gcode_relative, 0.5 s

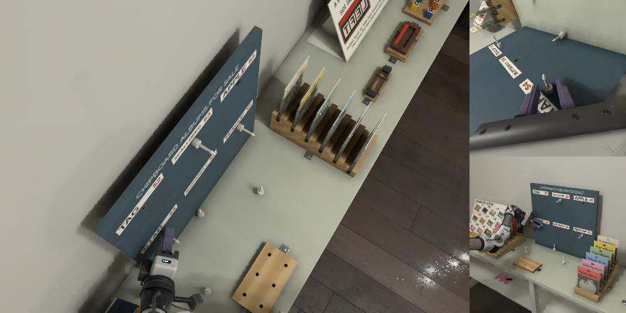R 981 115 187, 59 -63 -51, -10 57 -81, 34. Base. Camera 736 147 1162, 26 -27 -93, -73 -68 0

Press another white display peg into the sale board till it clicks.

G91 G1 X-62.8 Y7.2 Z0.1 A-12.2 B6.2 C12.0 S37.6
